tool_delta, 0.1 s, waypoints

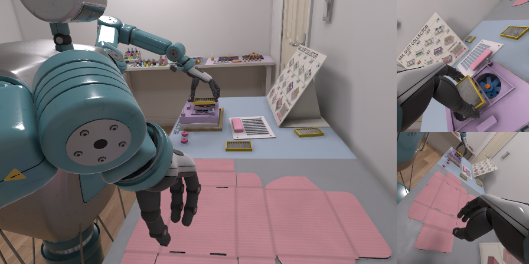R -49 252 287, 0 100 0, 45 0 89, 26, tips 15 26 124, 24 67 126, 6 67 125. L 5 321 1121, 1 100 -1, -99 1 10, 84, tips 14 2 125, 23 -98 127, 6 -95 125. Base. Camera 418, -2 39 92, 100 6 0

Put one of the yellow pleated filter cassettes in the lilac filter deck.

R501500501499499498501t500500500i500500500m500501501 L500500512500500500485t499493501i500500500m500506500 B500500500
